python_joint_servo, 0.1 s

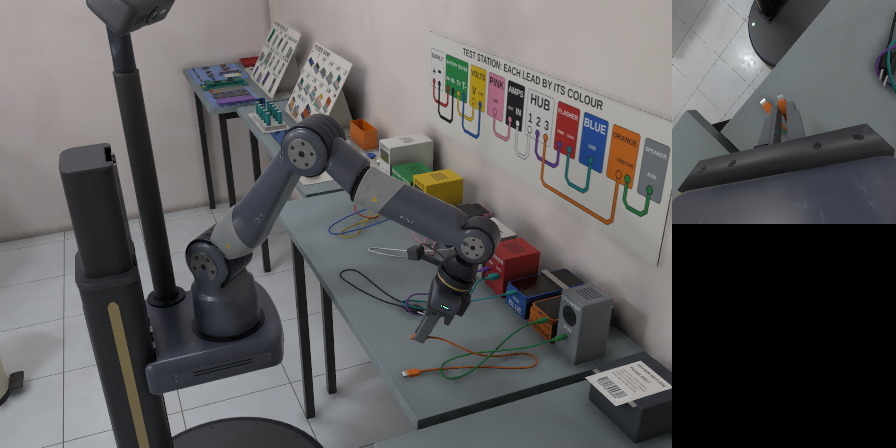R joints 44 46 63 -6 95 168, 377 -335 871, -37 20 -91, 51 86 -2, 11. Torso joints 385. Base. Camera -89 -1303 1638, 27 85 -45, 95 -32 -4
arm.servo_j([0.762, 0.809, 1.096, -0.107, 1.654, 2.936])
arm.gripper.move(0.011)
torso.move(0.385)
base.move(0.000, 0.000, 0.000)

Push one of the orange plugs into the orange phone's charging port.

arm.servo_j([0.705, 0.823, 1.036, -0.165, 1.687, 2.791])
arm.gripper.move(0.000)
